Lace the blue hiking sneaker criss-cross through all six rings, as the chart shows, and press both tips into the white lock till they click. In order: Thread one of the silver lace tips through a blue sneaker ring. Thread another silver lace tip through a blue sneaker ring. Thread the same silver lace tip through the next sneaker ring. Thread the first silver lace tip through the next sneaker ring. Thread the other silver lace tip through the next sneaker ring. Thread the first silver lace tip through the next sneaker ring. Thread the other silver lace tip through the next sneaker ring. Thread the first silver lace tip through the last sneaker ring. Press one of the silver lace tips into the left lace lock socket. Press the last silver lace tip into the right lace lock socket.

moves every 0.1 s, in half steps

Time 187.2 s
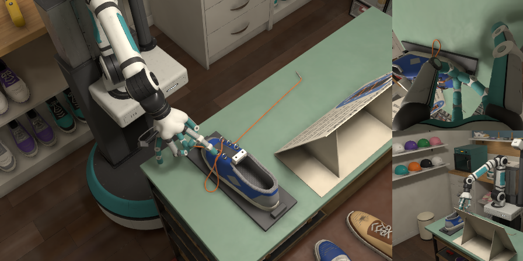C555 R476760418539589476525514596002t500492633i593470643m505505632r493508633l406469643e410676521

R458458464509514510500
R462442454502514508500
R465436450498514506500
R467434448496516506500
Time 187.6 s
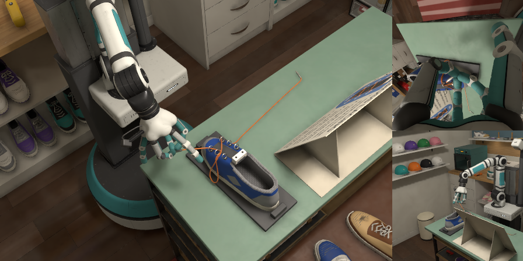C555 R468748408532591474535514593002t500492633i593470643m505505632r494509634l406469643e412676518

R465434448496514506500
R461436450494512504500r503494496
R455434448492512502500t500503498
R445432447488510503500
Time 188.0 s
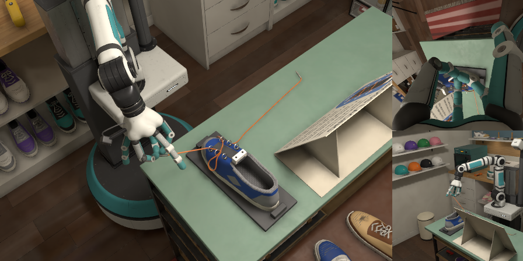C555 R459733396526591467543520588002t500492632i593470643m505505631r494511636l406469643e413675514

R441436447486508503500
R439438447486508503500
R439438447484508503500i501500500l499500500
R439436447484506503500t500503498
